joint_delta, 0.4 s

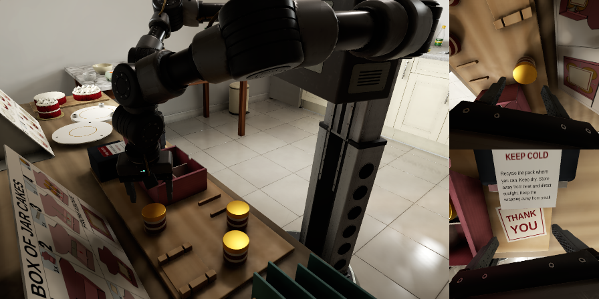R joints 94 21 -127 88 -55 5 -51, 551 -219 72, 0 0 -100, 47 -88 0, 110. L joints 92 18 -117 75 -55 18 48, 594 146 114, -5 -22 -97, 98 -21 0, 73. Torso joints 777. Base. Camera 626 726 528, -31 -83 -46, -94 34 1

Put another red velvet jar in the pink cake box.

R500501500500501500499500 L498496500501501496500500 B500500500
